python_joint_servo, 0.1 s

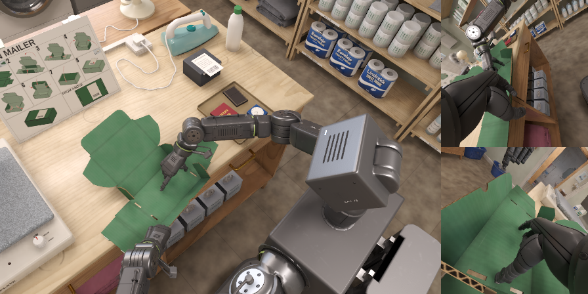R joints 55 20 -69 75 82 -61 -47, 520 10 870, 0 -2 -100, 2 100 -2, 66, tips 13 -11 102, 13 99 99, 5 36 62, -8 34 55, -18 32 49. L joints 53 79 -83 129 77 -30 -18, 367 198 916, 4 -8 -100, -45 89 -9, 16, tips 13 -19 105, 12 -60 105, 5 -37 62, -8 -34 56, -18 -33 50. Torso joints 777. Base. Camera 80 405 1945, 32 -46 -83, -74 -66 9
right.servo_j([0.959, 0.348, -1.201, 1.302, 1.428, -1.064, -0.816])
right.gripper.move(0.066)
right.move_thumb(0.013, -0.011, 0.102)
right.move_index(0.013, 0.099, 0.099)
right.move_middle(0.005, 0.036, 0.062)
right.move_ring(-0.008, 0.034, 0.055)
right.move_little(-0.018, 0.032, 0.049)
left.servo_j([0.924, 1.373, -1.455, 2.245, 1.350, -0.531, -0.314])
left.gripper.move(0.016)
left.move_thumb(0.013, -0.019, 0.105)
left.move_index(0.012, -0.060, 0.105)
left.move_middle(0.005, -0.037, 0.062)
left.move_ring(-0.008, -0.034, 0.056)
left.move_little(-0.018, -0.033, 0.050)
torso.move(0.777)
base.move(0.000, 0.000, 0.000)

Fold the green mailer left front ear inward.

right.servo_j([0.945, 0.346, -1.196, 1.286, 1.441, -1.051, -0.844])
right.gripper.move(0.046)
right.move_thumb(0.013, 0.003, 0.104)
right.move_index(0.013, 0.082, 0.105)
right.move_middle(0.005, 0.037, 0.062)
right.move_ring(-0.008, 0.034, 0.056)
right.move_little(-0.018, 0.033, 0.050)
left.servo_j([0.929, 1.288, -1.455, 2.136, 1.402, -0.545, -0.378])
left.move_index(0.012, -0.059, 0.105)
left.move_middle(0.004, -0.037, 0.063)
left.move_ring(-0.008, -0.034, 0.055)
left.move_little(-0.018, -0.033, 0.049)
